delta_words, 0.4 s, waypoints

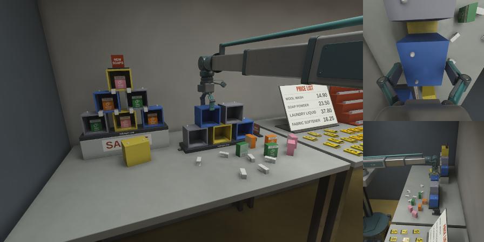R 128 189 891, 1 100 0, 30 0 -96, 96. Base. Camera 400, -1 27 96, 100 4 0

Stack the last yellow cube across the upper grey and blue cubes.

R left 71 up 20 near 36 ccw 5 tipleft 1 B500500500
